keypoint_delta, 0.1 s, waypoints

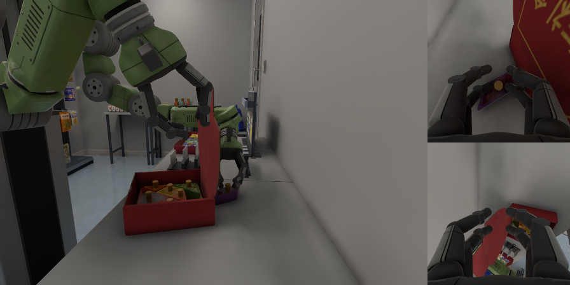R -39 54 384, 44 85 29, -85 50 -17, 24, tips 18 -20 146, 18 20 147, -18 20 147, -18 -20 146. L 43 263 634, -4 65 -75, -100 -1 5, 24, tips 18 20 147, 18 -20 147, -18 -20 146, -18 20 147. Base. Camera 1083, 0 23 97, 100 -1 0

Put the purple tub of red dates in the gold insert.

R500500500504498500496502499t500500500i500500499m500500501r500500500 L499499500506500500497500500t500497500i500503500m500502500r500497500 B500500500
